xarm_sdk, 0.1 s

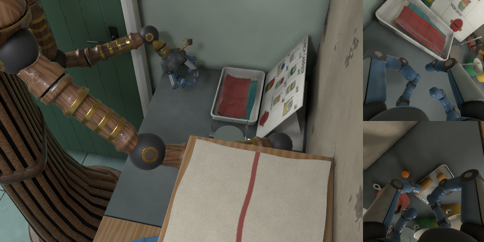R 747 -483 857, -5 2 -100, -94 32 6, 27, tips 0 -20 172, 34 0 132, 0 27 179, -34 0 132. L 651 114 906, 52 -42 -74, 53 -52 67, 27, tips 0 20 173, 34 0 132, 0 -27 179, -34 0 132. Base. Camera 323 -1169 2155, 13 65 -75, 96 -27 -6
right.set_servo_cartesian([747.4, -482.7, 856.8, 176.7, 0.1, -108.9])
right.set_gripper_position(117)
right.move_thumb(0.0, -19.6, 172.1)
right.move_index(33.9, 0.2, 131.9)
right.move_middle(0.0, 26.8, 179.0)
right.move_ring(-34.2, -0.1, 132.5)
left.set_servo_cartesian([651.1, 113.9, 906.1, 137.9, -3.0, 47.9])
left.set_gripper_position(119)
left.move_thumb(0.0, 20.0, 172.5)
left.move_index(34.3, -0.1, 131.8)
left.move_middle(0.0, -27.0, 179.2)
left.move_ring(-34.2, 0.0, 131.8)
base.move(0.0, 0.0, 0.0)

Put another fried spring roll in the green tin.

right.set_servo_cartesian([750.8, -484.5, 841.1, 176.9, 0.0, -108.9])
right.set_gripper_position(119)
right.move_thumb(0.0, -19.6, 171.0)
right.move_index(34.0, 0.2, 131.8)
right.move_middle(0.0, 26.7, 179.0)
right.move_ring(-34.3, -0.2, 132.4)
left.set_servo_cartesian([651.1, 113.8, 906.1, 137.9, -3.0, 47.9])
left.set_gripper_position(122)
left.move_thumb(0.0, 21.0, 172.5)
left.move_index(34.4, -0.1, 131.8)
left.move_middle(0.2, -27.0, 179.7)
left.move_ring(-34.6, 0.0, 132.5)
base.move(-0.1, -0.1, 0.0)
